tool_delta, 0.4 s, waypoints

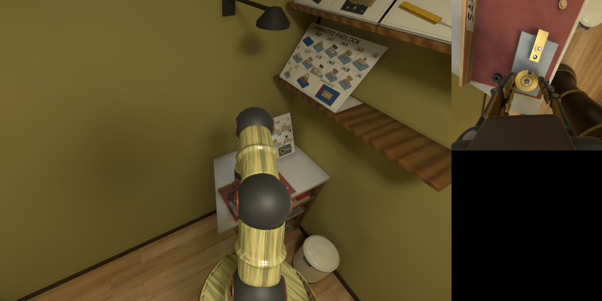R 82 1023 592, 0 100 0, 73 0 -68, 54. Base. Camera 1084, 0 71 70, 100 0 0

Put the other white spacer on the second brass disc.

R500500500500500500512 B500500501
